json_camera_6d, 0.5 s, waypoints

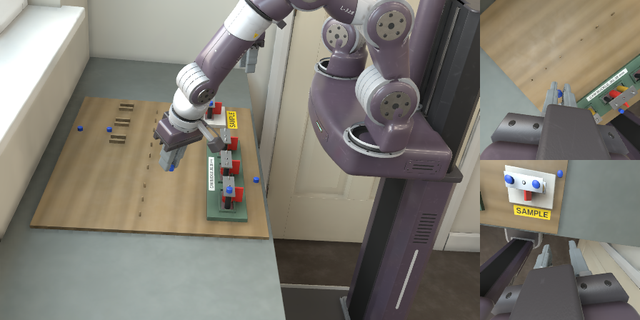R 21 -280 1652, -10 85 51, -38 -51 77, 36. L -154 4 1207, -33 67 67, 71 -29 64, 13. Base. Camera 759, 11 -85 -52
{"right": {"position": [0.021, -0.280, 1.652], "rotation": [-0.920, 0.117, -0.374, -0.379, -0.507, 0.774], "gripper": 0.036}, "left": {"position": [-0.154, 0.004, 1.207], "rotation": [-0.621, -0.686, 0.380, 0.713, -0.293, 0.637], "gripper": 0.013}, "base": [0.000, 0.000, 0.000]}

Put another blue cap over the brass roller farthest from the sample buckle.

{"right": {"position": [0.021, -0.280, 1.652], "rotation": [-0.920, 0.116, -0.375, -0.379, -0.508, 0.774], "gripper": 0.036}, "left": {"position": [-0.044, 0.001, 1.239], "rotation": [-0.500, -0.723, 0.477, 0.821, -0.220, 0.527], "gripper": 0.000}, "base": [0.000, 0.000, 0.000]}
